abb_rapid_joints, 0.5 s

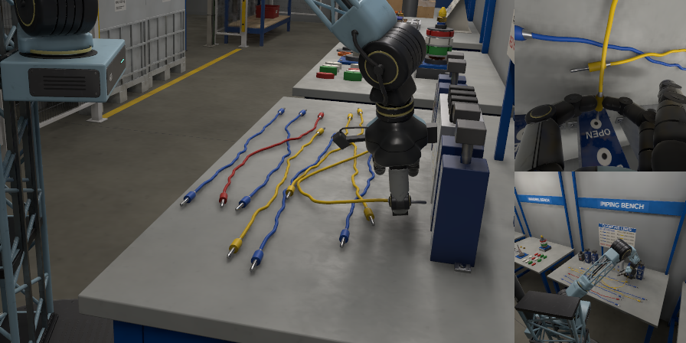R joints 52 52 23 88 1 41 -116, 714 -393 876, 21 23 -95, 19 94 27, 7, tips 0 -17 158, 30 107 171, 0 13 160, -30 100 174. Torso joints 523. Base. Camera 367 -1426 1293, 9 94 -33, 100 -8 4
MoveAbsJ [52.4,52.1,22.7,88.0,0.6,40.8,-115.9], vmax, fine, tool0;
g_MoveTo 6.6;
Set_thumb [0.0,-17.0,157.6];
Set_index [30.3,107.0,171.0];
Set_middle [0.0,12.9,160.2];
Set_ring [-30.3,100.5,174.2];
Set_torso [522.6];
Set_base [0.0,0.0,0.0];

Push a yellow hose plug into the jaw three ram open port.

MoveAbsJ [51.2,53.2,22.2,85.1,0.2,42.6,-115.1], vmax, fine, tool0;
g_MoveTo 0.0;
Set_thumb [0.0,-8.0,151.7];
Set_index [30.3,107.3,171.1];
Set_middle [0.0,0.8,154.0];
Set_ring [-30.3,100.0,174.5];
Set_base [-0.1,0.0,0.0];
